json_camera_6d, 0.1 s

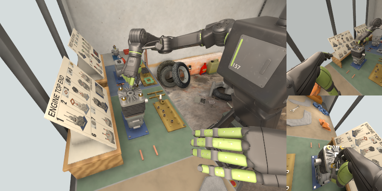R -35 -45 647, 6 75 66, -37 63 -68, 8, tips 17 30 107, 18 61 108, 7 45 63, -10 43 56, -22 42 51. L 175 101 277, -15 35 92, 97 23 7, 96, tips 8 30 114, 22 -117 119, 4 -118 124, -14 -119 117, -38 -123 85. Base. Camera 623, -4 -76 -65
{"right": {"position": [-0.035, -0.045, 0.647], "rotation": [0.926, 0.203, -0.318, -0.372, 0.632, -0.680], "gripper": 0.008, "thumb": [0.017, 0.030, 0.107], "index": [0.018, 0.061, 0.108], "middle": [0.007, 0.045, 0.063], "ring": [-0.010, 0.043, 0.056], "little": [-0.022, 0.042, 0.051]}, "left": {"position": [0.175, 0.101, 0.277], "rotation": [0.191, -0.905, 0.379, 0.970, 0.234, 0.070], "gripper": 0.096, "thumb": [0.008, 0.030, 0.114], "index": [0.022, -0.117, 0.119], "middle": [0.004, -0.118, 0.124], "ring": [-0.014, -0.119, 0.117], "little": [-0.038, -0.123, 0.085]}, "base": [0.000, 0.000, 0.000]}

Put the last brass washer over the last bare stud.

{"right": {"position": [-0.036, -0.045, 0.647], "rotation": [0.926, 0.204, -0.318, -0.373, 0.631, -0.681], "gripper": 0.017, "thumb": [0.017, 0.025, 0.107], "index": [0.017, 0.069, 0.108], "middle": [0.007, 0.044, 0.068], "ring": [-0.010, 0.041, 0.058], "little": [-0.022, 0.041, 0.054]}, "left": {"position": [0.175, 0.101, 0.277], "rotation": [0.191, -0.905, 0.380, 0.970, 0.234, 0.070], "gripper": 0.096, "thumb": [0.008, 0.030, 0.114], "index": [0.022, -0.117, 0.119], "middle": [0.004, -0.118, 0.124], "ring": [-0.014, -0.120, 0.117], "little": [-0.037, -0.124, 0.085]}, "base": [0.000, 0.000, 0.000]}
